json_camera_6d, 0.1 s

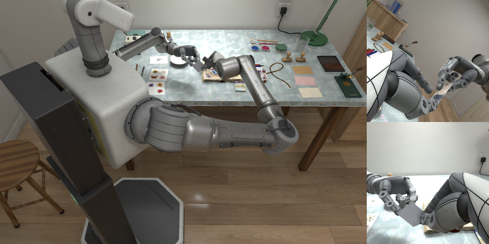R 100 -259 1240, -48 23 84, 37 -82 44, 0, tips 18 48 134, 18 58 135, 7 48 68, -11 46 60. L 51 -287 1279, 32 81 -49, -94 32 -9, 3, tips 16 -38 134, 17 -67 135, 7 -47 80, -11 -44 71. Camera 1666, 0 -67 -75
{"right": {"position": [0.100, -0.259, 1.240], "rotation": [-0.792, -0.525, -0.311, 0.372, -0.819, 0.436], "gripper": 0.000, "thumb": [0.018, 0.048, 0.134], "index": [0.018, 0.058, 0.135], "middle": [0.007, 0.048, 0.068], "ring": [-0.011, 0.046, 0.060]}, "left": {"position": [0.051, -0.287, 1.279], "rotation": [-0.083, -0.487, -0.869, -0.942, 0.322, -0.090], "gripper": 0.003, "thumb": [0.016, -0.038, 0.134], "index": [0.017, -0.067, 0.135], "middle": [0.007, -0.047, 0.080], "ring": [-0.011, -0.044, 0.071]}}

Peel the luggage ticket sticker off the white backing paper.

{"right": {"position": [0.099, -0.259, 1.240], "rotation": [-0.792, -0.525, -0.312, 0.370, -0.819, 0.438], "gripper": 0.000, "thumb": [0.023, 0.084, 0.113], "index": [0.026, 0.020, 0.111], "middle": [0.007, 0.048, 0.068], "ring": [-0.011, 0.046, 0.060]}, "left": {"position": [0.053, -0.287, 1.276], "rotation": [-0.136, -0.404, -0.905, -0.963, 0.269, 0.024], "gripper": 0.001, "thumb": [0.017, -0.040, 0.133], "index": [0.017, -0.067, 0.135], "middle": [0.007, -0.047, 0.080], "ring": [-0.010, -0.044, 0.071]}}
